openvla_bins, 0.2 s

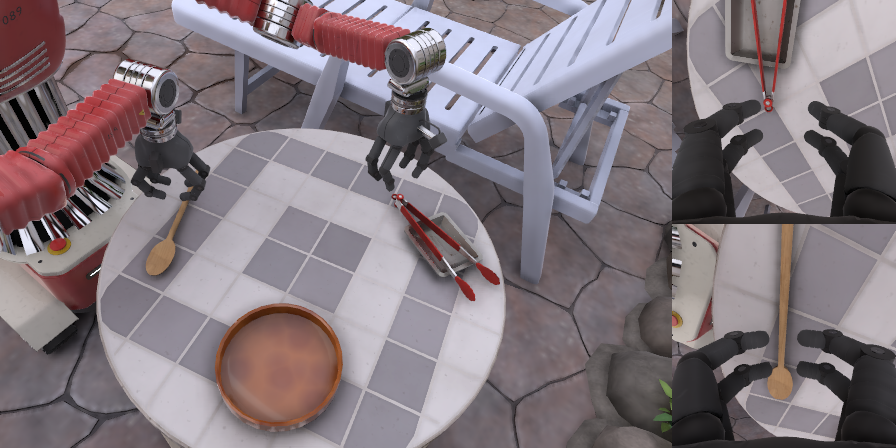R -310 -61 871, -8 63 77, 100 8 5, 25, tips 18 -21 131, 18 20 131, -18 20 131, -18 -20 131. L 119 -99 872, -2 69 73, -81 41 -41, 49, tips 18 32 147, 18 -32 147, -18 -32 147, -18 32 147. Camera 1092, 8 -62 -78

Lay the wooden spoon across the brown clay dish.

125 134 154 127 135 135 52 128 128 128 128 128 128 128 128 128 128 128 128 110 111 120 131 127 129 124 128 129 128 128 127 128 128 127 128 128 129 128
